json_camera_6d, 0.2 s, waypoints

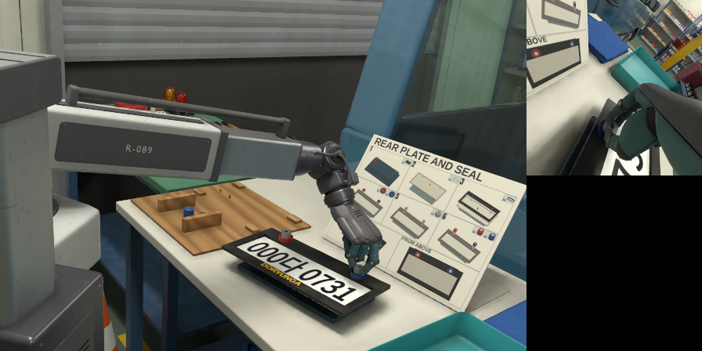R 201 188 1205, -7 93 35, 69 30 -66, 13, tips 12 35 121, 25 61 123, 6 63 123, -8 28 64, -17 31 56. Base. Camera 1444, 8 -94 -34
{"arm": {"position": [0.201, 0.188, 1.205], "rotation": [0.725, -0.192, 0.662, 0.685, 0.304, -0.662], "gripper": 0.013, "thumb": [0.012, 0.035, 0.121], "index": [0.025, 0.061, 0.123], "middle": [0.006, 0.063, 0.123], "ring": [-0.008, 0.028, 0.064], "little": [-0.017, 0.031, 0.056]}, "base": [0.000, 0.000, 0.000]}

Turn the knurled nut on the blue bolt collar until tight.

{"arm": {"position": [0.202, 0.190, 1.205], "rotation": [0.953, -0.026, 0.300, 0.290, 0.348, -0.892], "gripper": 0.000, "thumb": [0.021, 0.051, 0.115], "index": [0.022, 0.052, 0.120], "middle": [0.005, 0.050, 0.118], "ring": [-0.008, 0.029, 0.062], "little": [-0.017, 0.031, 0.057]}, "base": [0.000, 0.000, 0.000]}
